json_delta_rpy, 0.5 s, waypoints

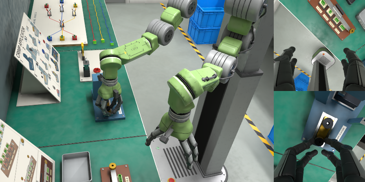R 510 90 852, 1 0 -100, -93 -37 -1, 24, tips 18 -20 147, 18 20 147, -18 13 147, -18 -13 147. L 386 462 997, -1 0 -100, 65 -76 0, 126, tips 18 74 147, 18 -74 147, -18 -74 147, -18 74 147. Base. Camera 682 970 1681, -24 -74 -62, -96 26 7

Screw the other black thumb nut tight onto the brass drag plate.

{"right": {"position": {"x": 5.6, "y": 1.0, "z": 0.3}, "rotation": {"roll": 0.2, "pitch": 0.1, "yaw": -19.0}, "grip": 0.13, "thumb": {"thumb_x": 0.0, "thumb_y": 6.4, "thumb_z": -2.5}, "index": {"index_x": 0.0, "index_y": -9.7, "index_z": -4.3}, "middle": {"middle_x": 0.0, "middle_y": -12.1, "middle_z": -4.4}, "ring": {"ring_x": 0.0, "ring_y": 13.5, "ring_z": -4.3}}, "left": {"position": {"x": 0.1, "y": 0.1, "z": 0.0}}}
